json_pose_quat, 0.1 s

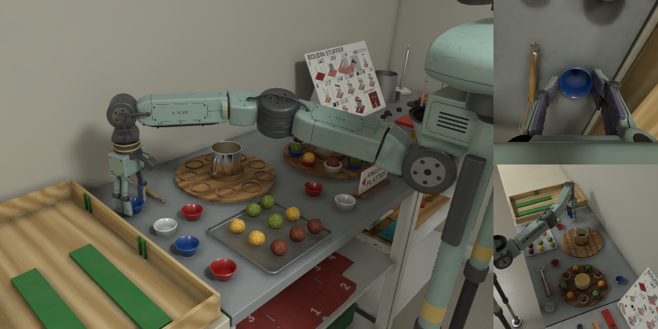R 793 410 846, 0 0 -100, -30 95 0, 55. Base. Camera -85 892 1445, 62 -64 -45, -71 -71 2
{"arm": {"position": [0.793, 0.410, 0.846], "rotation": [0.001, 0.152, -0.988, 0.001], "gripper": 0.055}, "base": [0.000, 0.000, 0.000]}

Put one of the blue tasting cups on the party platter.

{"arm": {"position": [0.793, 0.410, 0.847], "rotation": [0.001, 0.151, -0.988, 0.000], "gripper": 0.051}}
